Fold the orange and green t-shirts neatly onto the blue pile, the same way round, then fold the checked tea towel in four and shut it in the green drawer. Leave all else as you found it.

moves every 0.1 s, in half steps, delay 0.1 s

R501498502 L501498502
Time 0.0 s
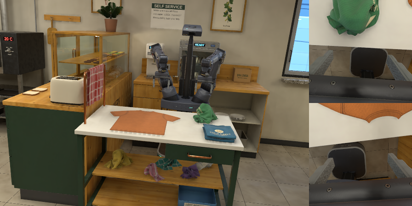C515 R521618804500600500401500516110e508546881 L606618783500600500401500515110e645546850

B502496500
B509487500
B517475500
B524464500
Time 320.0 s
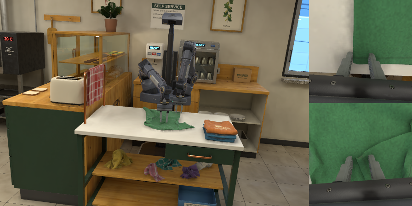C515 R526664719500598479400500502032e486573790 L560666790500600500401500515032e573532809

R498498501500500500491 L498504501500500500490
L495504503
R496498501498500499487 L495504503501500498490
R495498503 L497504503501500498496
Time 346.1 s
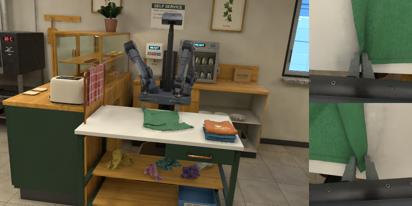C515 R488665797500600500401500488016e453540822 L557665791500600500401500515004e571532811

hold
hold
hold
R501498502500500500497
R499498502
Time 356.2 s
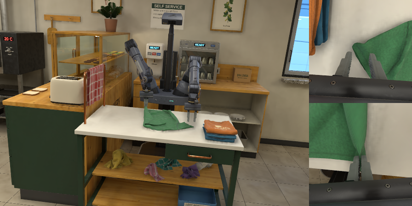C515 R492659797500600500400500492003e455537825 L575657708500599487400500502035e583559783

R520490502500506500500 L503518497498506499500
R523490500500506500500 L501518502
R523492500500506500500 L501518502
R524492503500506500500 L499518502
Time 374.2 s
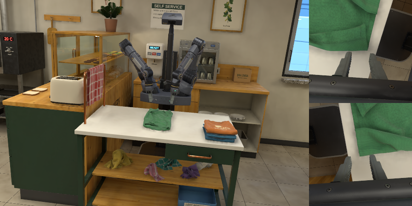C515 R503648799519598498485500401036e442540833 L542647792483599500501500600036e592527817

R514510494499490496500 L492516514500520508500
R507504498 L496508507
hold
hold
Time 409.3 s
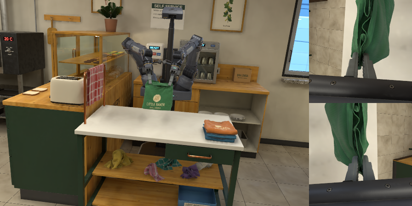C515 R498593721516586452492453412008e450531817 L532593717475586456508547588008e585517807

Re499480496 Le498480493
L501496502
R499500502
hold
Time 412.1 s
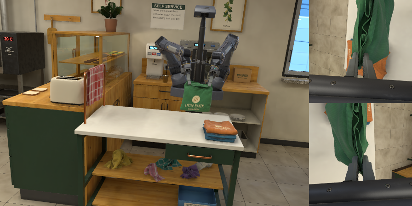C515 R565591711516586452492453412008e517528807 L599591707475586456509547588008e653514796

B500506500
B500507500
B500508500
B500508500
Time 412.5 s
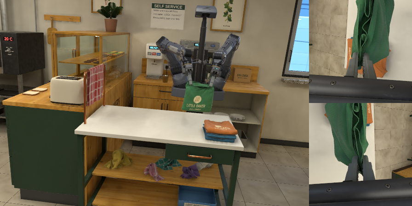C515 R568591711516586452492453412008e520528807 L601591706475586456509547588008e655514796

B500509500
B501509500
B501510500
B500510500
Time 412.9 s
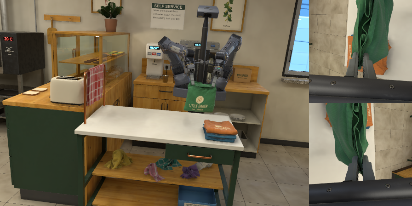C515 R572591710516586452492453412008e524528806 L605591706475586456509547588008e659514795

B500510500
B500511500
B500511499
B500511499
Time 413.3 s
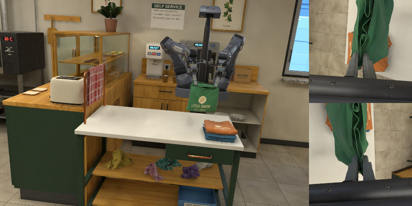C515 R576591710516586452492453412008e528528805 L610591705475586456509547588008e664514794

B500510500
B500510500
B500510500
B500511500
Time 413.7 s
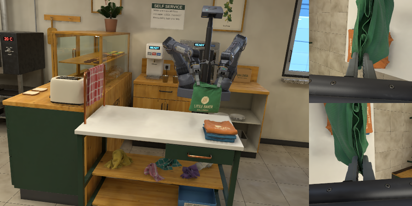C515 R581591709516586452492453412008e533528805 L614591704475586456509547588008e668514794

B500510500
B500509500
B500508500
B500508500
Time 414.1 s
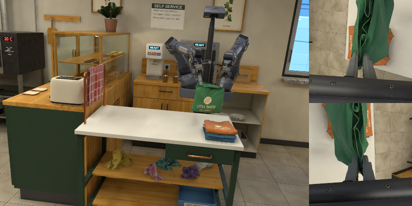C515 R585591708516586452492453412008e537528804 L619591704475586456509547588008e672514793

B500508500
B500507500
B501506500
B501505500
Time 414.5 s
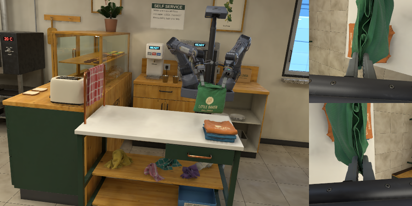C515 R588591708516586452492453412008e540528804 L622591703475586456509547588008e676514793

B500504500
B500504500
hold
B500501500
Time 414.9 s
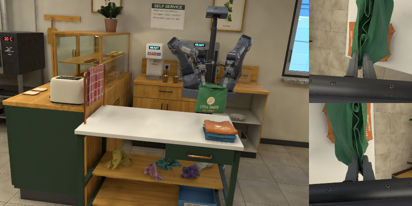C515 R590591707516586452492453412008e542528803 L624591703475586456509547588008e678514792

hold
hold
B500498500
B500492500
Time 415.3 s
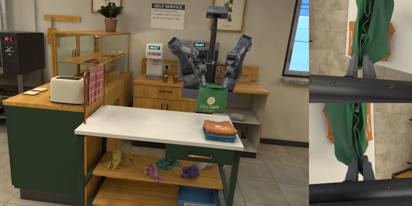C515 R590591707516586452492453412008e542528803 L624591703475586456509547588008e678514792

B500489500
hold
hold
hold
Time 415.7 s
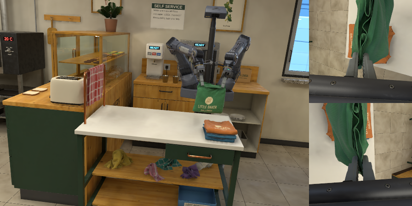C515 R587591708516586452491453412008e539528803 L620591703475586456509547588008e675514792

hold
hold
hold
hold
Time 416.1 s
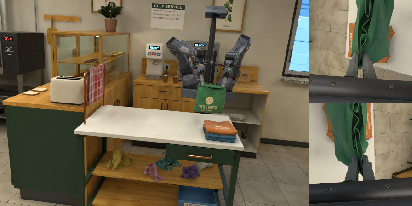C515 R588591708516586452492453412008e540528804 L621591703475586456509547588008e675514792

hold
hold
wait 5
R510496480494500500500 L511494482494500500500
R520492460489500501500 L522492460487500501500
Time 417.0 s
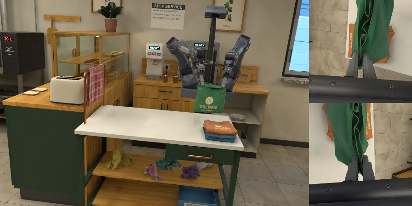C515 R588590707516586452492452412008e540528804 L621591703475586456509548588008e675514792

R526492451487500501500 L527492450487500502500
R526490451485500502500 L524490453487500502500
R524490453485502502500 L523488455485500502500
R522490452487502501500 L523490455485500500500
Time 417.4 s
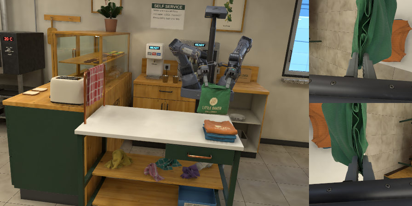C515 R593589696515581444492444417008e545531798 L626589692474581448508555583008e677517789

R523490450487500501500 L524490453485500500500
R523492450485500502500 L523490450485500502500
R524490453485500502500 L524490453487500502500
R523490455485500500500 L523492455487500501500
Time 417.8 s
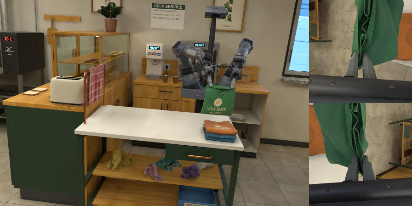C515 R598587683514575435492436424008e553536790 L632587680473575440508564576008e679521784

R512496458485500500500 L512496460485500500500
R500504465487500502500 L500502465485500502500
R495504467487500501500 L497504466487498502500
R495504467487500501500 L497506466487500501500
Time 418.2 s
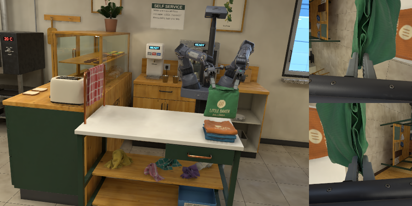C515 R600588675514570429493430429008e556539787 L633588672472569433507571570008e679524781

R495506467487500501500 L495506467487500501500
R497506468487500502500 L495506467487500502500
R497506468487502502500 L497504466487500502500
R495504465487502501500 L497504466487500501500
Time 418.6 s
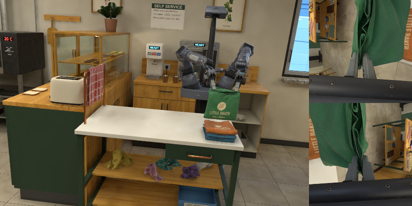C515 R599589668513563424494424436008e558543784 L632590664471563428506576564008e677529777

R495506465487500501500 L497506466485500500500
R496506470487500501500 L497506468487498501500
R499510481489500501500 L499510481491498502500
R500514494e500520492 L499514496494500500500
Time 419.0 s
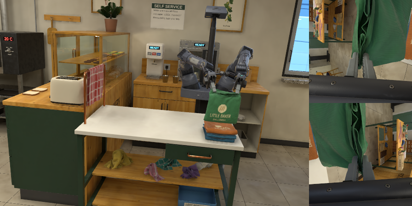C515 R598592660512556418494418443008e562549781 L631592656471556422505582557008e675535772

R499516502 L499518502
R498518501496500499500 L498518501498500501500
R499512502 L500510500498500501500
hold
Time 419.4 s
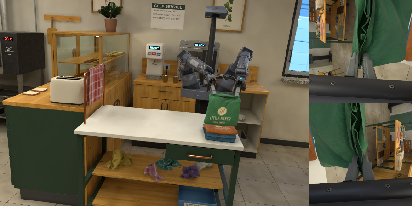C515 R598596659512555417494417444008e561550780 L631596656471555422505583556008e675536772

hold
hold
hold
hold
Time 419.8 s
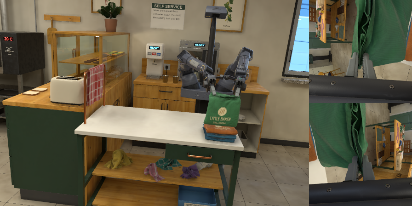C515 R598596659513554417494417445008e561550780 L631596656471555421505583556008e675537771

L499496504
hold
L499496502
hold
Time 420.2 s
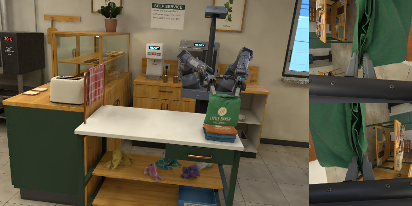C515 R598596659512554417494417445008e561550780 L631595656471555421505583556008e675536771

L499498502
hold
hold
hold
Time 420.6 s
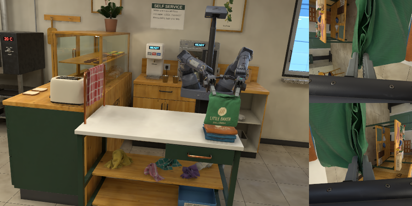C515 R598596659512555417494417445008e561550780 L631595656471555421505583556008e675537771

hold
hold
R500502508 L500502508
R500508515 L502508515
R501512517 L501510519
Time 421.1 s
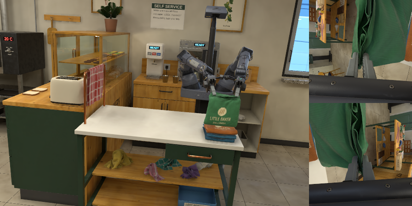C515 R598597661512555417494417444008e560549781 L631596657471555421505583556008e675536772

R501510517 L501510517
R501510517 L501512517
R501512517 L503512518
R501518519 L502516515
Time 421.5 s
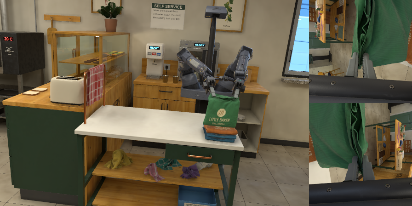C515 R598599663512554417494417445008e560547782 L632599660471554421505583556008e675534773

R501522519 L501524517
R503526518 L501528517
R503528518 L501526517
R502530521 L502530521
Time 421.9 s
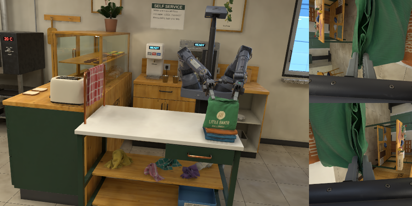C515 R599605667513554417494417445008e561545783 L632604663471554421505583555008e674534774

R501532525 L503532526
R502534528 L503534526
R502534528 L503534526
R502534528 L502534528
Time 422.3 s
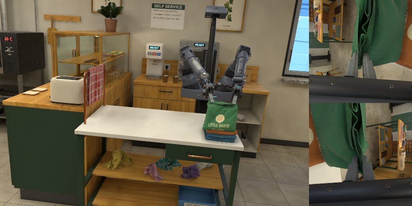C515 R599612671512554417494417445008e564542783 L633612668471554421505583556008e671533774

R500534527 L501532525
R501530525500500500500 L501530525
R502526523 L502526523501500498500
R502524523502500501500 L502524523
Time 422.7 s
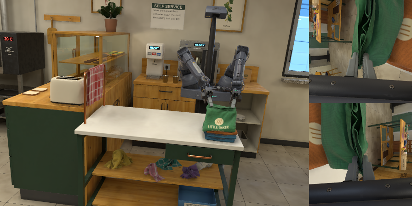C515 R600619677513555417494417444008e560544783 L633619673471555421506583556008e668533774

R504526524 L504526524
R502524523 L502524523500500500500
R502526523 L502524523
R502526523500500500500 L502524523502500501500
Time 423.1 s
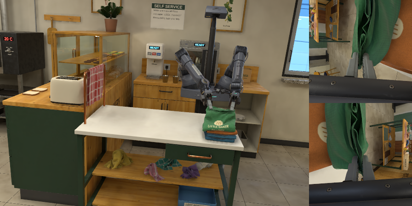C515 R600625681512556418494418444008e556547783 L634625678471555422506582556008e666534774

R502524521 L504524522
R502512515 L504514514
R500502506500500500500
hold
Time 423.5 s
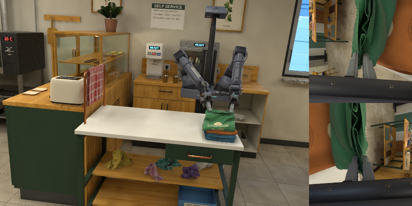C515 R601629685513556418494418443008e553550782 L634629681471556423506582557008e665535774

L499498502
hold
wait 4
R503510511500500500500 L503508511
R504520522 L504518522
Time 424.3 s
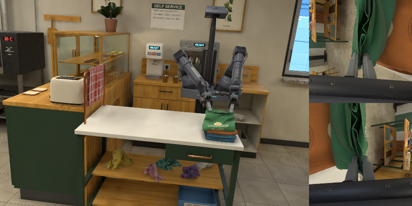C515 R601629685512556418494418443008e553550782 L634629681471556423506582557008e664535774

R505522526 L505522526500500500500e502508494
R504520524502500501500 L504520524
R506522523 L506522523502500501500
R504522524 L505522524
